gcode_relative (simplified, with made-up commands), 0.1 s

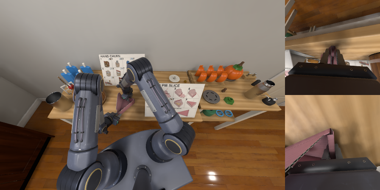R 518 -55 18, 1 -1 -100, 71 -70 1, 14. L 397 65 27, 51 -49 -71, 69 73 0, 23. Base. Camera 41 -23 780, 52 -18 -83, -33 -94 0

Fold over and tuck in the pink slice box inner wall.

T1 G91 G1 X0.0 Y0.0 Z0.0 A0.0 B0.0 C0.0 S38.2
T2 G91 G1 X0.0 Y0.0 Z0.0 A0.0 B0.0 C0.0 S22.4
